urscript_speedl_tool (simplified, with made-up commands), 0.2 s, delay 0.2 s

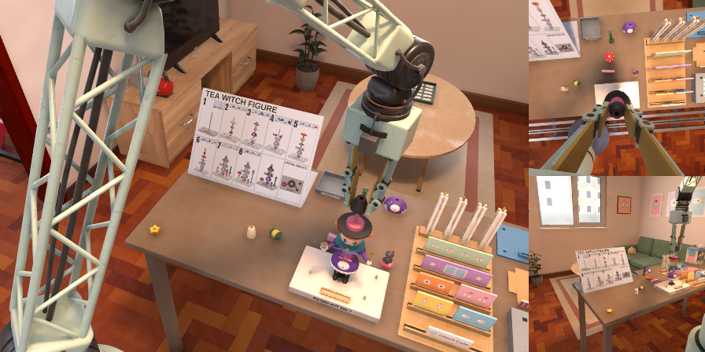R 235 641 652, 0 100 0, 82 0 -57, 38. Camera 956, 2 66 75, 100 -3 0

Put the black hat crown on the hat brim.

speedl(in_tool([-0.001, -0.001, 0.053, 0.00, 0.00, 0.00]), a=5)
rq_move(207)
